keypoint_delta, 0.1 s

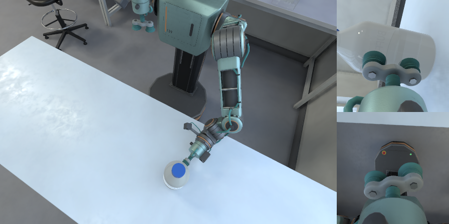R -65 378 533, 3 100 -7, -97 5 22, 40. L 84 626 130, -67 9 -73, 7 100 6, 0. Camera 1589, 4 87 49, 100 -5 0

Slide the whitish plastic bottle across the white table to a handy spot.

R479503490499501500497500491 L486491514499500501499500501
